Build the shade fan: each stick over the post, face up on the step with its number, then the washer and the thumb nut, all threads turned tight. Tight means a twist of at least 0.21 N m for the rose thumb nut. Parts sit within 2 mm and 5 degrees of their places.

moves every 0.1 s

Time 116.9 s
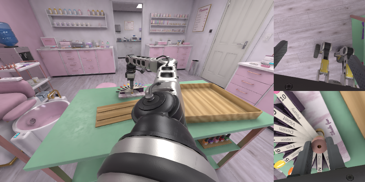C531 R492589409500600500482500402025e535532352 L388521189500600500525500597110e439487142 E424531

R500500500500552500500
R500500500500532500500
R500500500500511500500
hold
hold
R500500500500500500510
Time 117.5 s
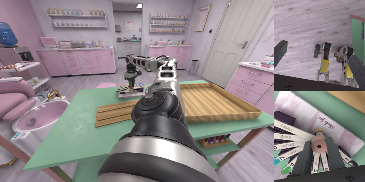C531 R492589409500600500446500416025e535532352 L388521189500600500525500597110e439487142 E424531

hold
hold
hold
R500500500500487500500
R500500500500465500500
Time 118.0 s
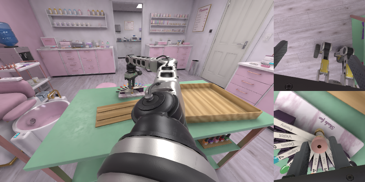C531 R492589409500600500453500412035e535532352 L388521189500600500525500597110e439487142 E424531

R500500500500450500500
R500500500500445500500
R500500500500444500500
R500500500500444500500
R500500500500444500500
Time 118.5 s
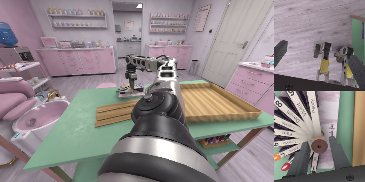C531 R492589409500600500549500413035e535532352 L388521189500600500525500597110e439487142 E424531

R500500500500444500500
R500500500500444500500
R500500500500444500500
R500500500500444500500
R500500500500444500500e500504500 Le500500499
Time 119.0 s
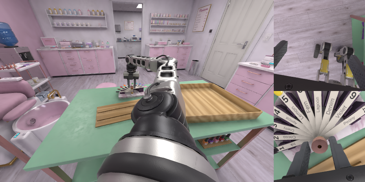C531 R491589409500600500600500500035e535532352 L388521189500600500525500597110e439487142 E424531

R500500500500444500500
R499500500500444500500
R500501500500445499500
R500500500500445500500
R500500500500444500500
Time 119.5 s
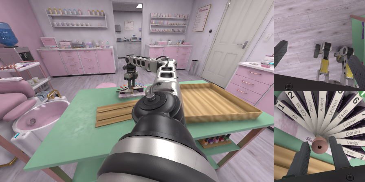C531 R491590409500600500549500587035e535533352 L388522189500600500525500597110e439487142 E424531

R500500500500444500500
R500500500500444500500
R500500500500444500500
R500500500500444500500
R500500500500444500500
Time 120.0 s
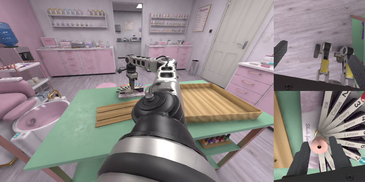C531 R491590409500600500448501586035e535532352 L388522189500600500525500597110e439487142 E424531

R500500500500444501500
R500500500500444501500
R500500500501444500500
R500500500501444500500
R501500500500457500500
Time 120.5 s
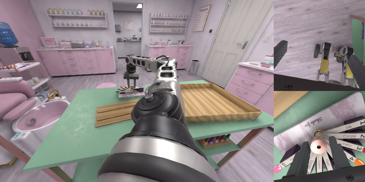C531 R491590409500600500400500497035e535532352 L388522189500600500525500597110e439487142 E424531

R500500500500480500500
R500500500500495500465
hold
hold
hold
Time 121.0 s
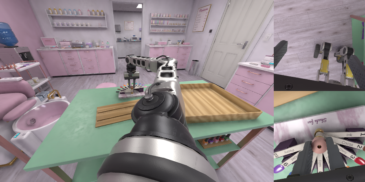C531 R492590409500600500402500479025e535532352 L388521189500600500525500597110e439487142 E424531

R500500500500513500500
R500500500500535500500
R500500500500550500500e500504500 Le500500499
R500500500500555500500
R500500500500556500500
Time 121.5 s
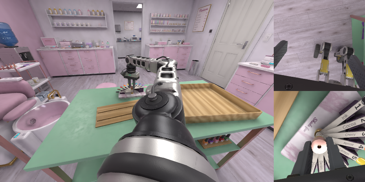C531 R492590409500600500415500552025e535533352 L388522189500600500525500597110e439487141 E424531

R500500500500556500500
R500500500500556500500
R500500500500556500500
R500500500500556500500
R500500500500556500500
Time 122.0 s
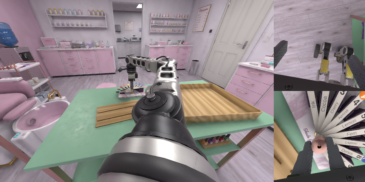C531 R492590409500600500504500600025e535533352 L388522189500600500525500597110e439487141 E424531

R500500500500556500500
R500500500500556500500
R500500500500556500500
R500500500500556500500
R500500500500556500500
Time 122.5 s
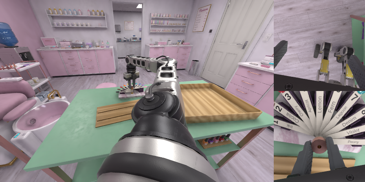C531 R492590409500600500589500546025e535532352 L388522189500600500525500597110e439487142 E424531

R500500500500556500500
R500500500500556500500
R500500500500556500500
R500500500500556500500e501503501
R500500500500556500500
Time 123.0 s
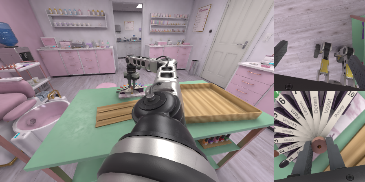C531 R492590409500600500584500445025e535533352 L388522189500600500525500597110e439487142 E424531

R500500500500556500500
R500500500500556500500
R500500500500556500500
R500500500500556500500
R500500500500556500500
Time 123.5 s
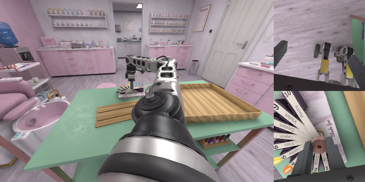C531 R492590409500600500493500400025e535532352 L388522189500600500525500597110e439487141 E424531

R500500500500556500500
R500500500500544500500
R500500500500521500500
hold
hold
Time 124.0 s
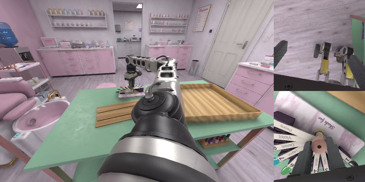C531 R492590409500600500446500416025e535532352 L388522189500600500525500597110e439487141 E424531

R500500500500500500510
hold
hold
hold
R500500500500496500500
R500500500500476500500
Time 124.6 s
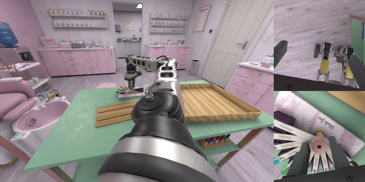C531 R492590409500600500448500415035e535532352 L388522189500600500525500597110e439487141 E424531

R500500500500455500500
R500500500500446500500
R500500500500444500500
R500500500500443500500
R500500500500443500500e500503501
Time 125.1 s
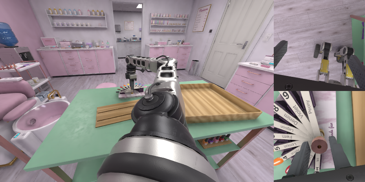C531 R492590409500600500541500409035e535532352 L388522189500600500525500597110e439487141 E424531

R500500500500443500500
R500500500500443500500
R500500500500444500500
R500500500500444500500
R500500500500443500500
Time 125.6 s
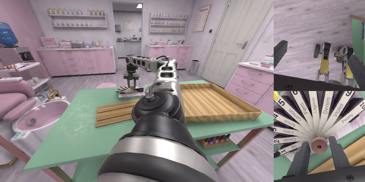C531 R492590409500600500600500492035e535532352 L388522189500600500525500597110e439487142 E424531

R500500500500443500500
R500500500500444500500
R500500500500444500500
R500500500500443500500
R500500500500443500500
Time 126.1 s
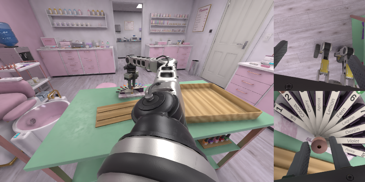C531 R492590409500600500555500584035e535532352 L388522189500600500525500597110e439487142 E424531

R500500500500443500500
R500500500500443500500
R500500500500444500500
R500500500500444500500e501503501
R500500500501443500500
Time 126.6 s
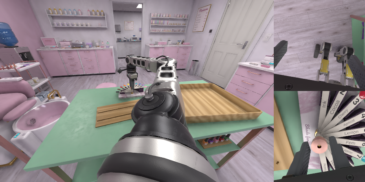C531 R492590409500600499453501588035e535533352 L388522189500600500525500597110e439487142 E424531

R499500500501447501500
R500500500500467500500
R500500500500489500484
hold
R500500501500500500500
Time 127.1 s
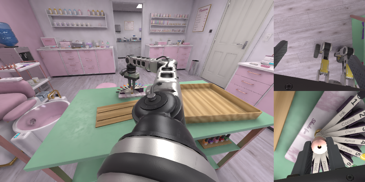C531 R491590409500600500416500554025e535533352 L388522189500600500525500597110e439487141 E424531

hold
R500500501500500500492
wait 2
R500500501500522500500
R500500501500544500500
R500500501500552500500
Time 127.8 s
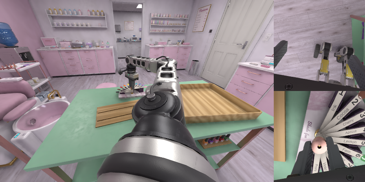C531 R491590409500600500444500583025e535533352 L388522189500600500525500597110e439487141 E424531

R500500500500553500500
R500500500500553500500
R500500500500553500500
R500500500500553500500
R500500500500552500500
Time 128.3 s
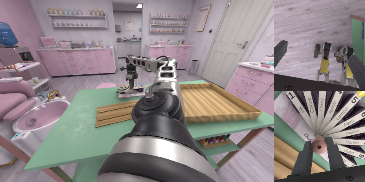C531 R491590409500600500540500592025e535532352 L388522189500600500525500597110e439487141 E424531

R500500500500552500500
R500500500499552500500
R500500500499552500500e500504501
R500500500499552500500
R500500500499552500500
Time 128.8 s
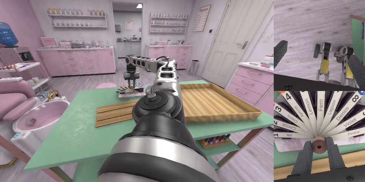C531 R491590410500600500598500518025e535533352 L388522189500600500525500597110e439487141 E424531

R500500500500552500500
R500500500500553500500
R500500500500550500500
R500500500500539500500
R500500500500528500500
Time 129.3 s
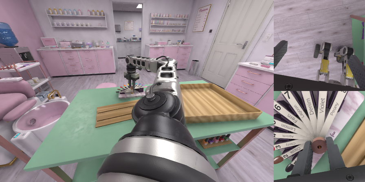C531 R492590409500600500578500438025e535533352 L388522189500600500525500597110e439487141 E424531

R500500500500523500500
R500500500500522500500
R500500500500522500500
R499500500500522500500
R499500500500522500500
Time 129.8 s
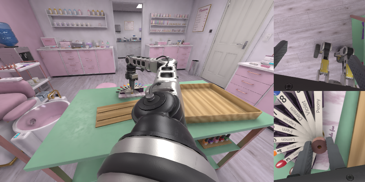C531 R492590409500600500547500412025e535532352 L388522189500600500525500597110e439487141 E424531

R499500500500520500500
R500500500500513500500
hold
hold
R500500500500502500525
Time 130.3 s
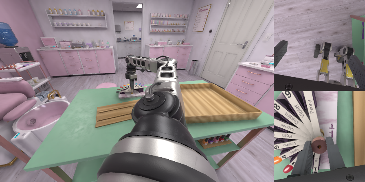C531 R492590409500600500534500406025e535532352 L388522189500600500525500597110e439487141 E424531

hold
hold
hold
hold
hold
R500494500
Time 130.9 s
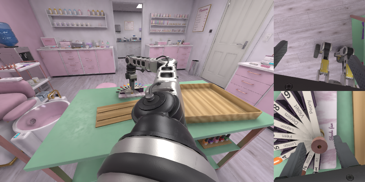C531 R492590409500600500533500406050e535532352 L388522189500600500525500597110e439487141 E424531

R500487500500499500505
R500477497500495500500
R501471493500490500518
R503470488500480500500e509499498
R503473483500471500518
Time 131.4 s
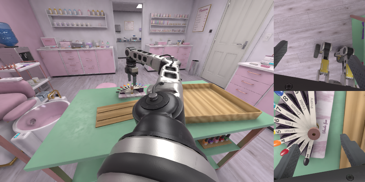C531 R492576406500600500554500416088e538532351 L388522189500600500525500597110e439487141 E424531

R503475481500467500500
R503476480499466500514
R503477482499469500500
R503480484500473500505
R502486488500481500500
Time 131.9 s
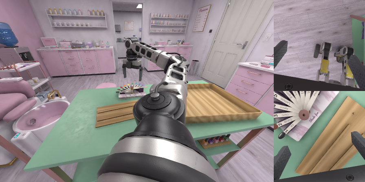C531 R494564396500600501591501458110e544530348 L388522189500600500525500597110e439487141 E424531

R501492493499488500500
hold
R500499500
R500499500500500500500
hold
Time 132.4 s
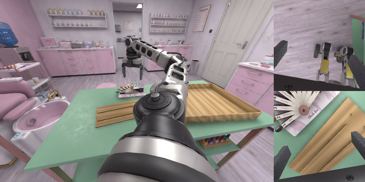C531 R494563395500600500594500465110e545530348 L388522189500600500525500597110e439487141 E424531

hold
hold
hold
hold
hold
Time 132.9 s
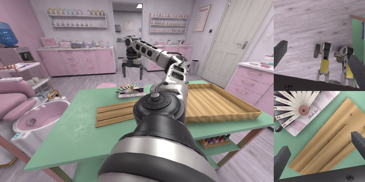C531 R494563395500600500594500465110e545530348 L388522189500600500525500597110e439487141 E424531

hold
